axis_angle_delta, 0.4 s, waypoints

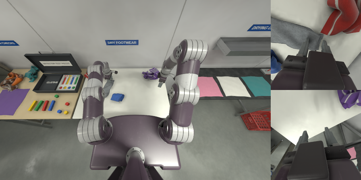R 470 -227 1013, 1 0 -100, 94 -35 1, 60. L 599 274 877, 0 0 -100, 98 -18 1, 45. Base. Head 0 60. Camera 10 0 1687, 50 0 -87, 0 -100 0

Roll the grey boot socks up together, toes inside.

right position: 0.0 0.0 0.0
left position: -1.0 0.5 4.3; rotation: -0.02 0.09 -1.00 2.0; gripper: 5.0
